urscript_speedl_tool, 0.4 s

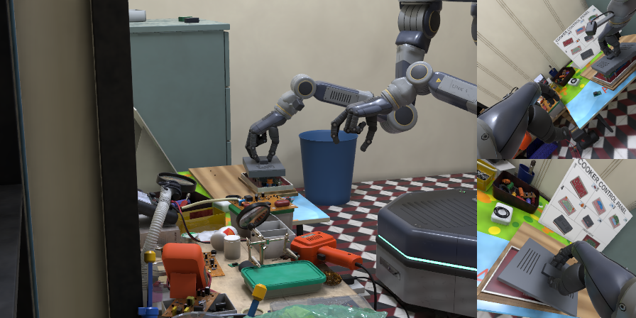R 63 491 2132, -3 100 0, -100 -3 -7, 18, tips 15 29 124, 24 63 125, 7 63 125, -10 42 56, -22 42 51. L 278 395 1870, -31 95 0, 95 31 2, 57, tips 15 -10 124, 23 -83 125, 6 -83 125, -10 -41 66, -21 -39 59. Base. Camera 903, 0 23 97, 100 2 0

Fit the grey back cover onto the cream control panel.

speedl(in_tool([0.044, -0.015, 0.008, 0.00, 0.01, -0.39]), a=5) # right
rq_move(245) # right
set_thumb([0.000, 0.000, 0.000]) # right
set_index([0.000, 0.000, 0.000]) # right
set_middle([0.000, 0.000, 0.000]) # right
set_ring([0.000, 0.000, 0.000]) # right
set_little([0.000, 0.000, 0.000]) # right
speedl(in_tool([0.000, 0.000, 0.000, 0.00, 0.00, 0.00]), a=5) # left
rq_move(102) # left
set_thumb([0.000, 0.000, 0.000]) # left
set_index([0.000, 0.000, 0.000]) # left
set_middle([0.000, 0.000, 0.000]) # left
set_ring([0.000, 0.000, 0.000]) # left
set_little([0.000, 0.000, 0.000]) # left
set_base([0.000, 0.000, 0.000])
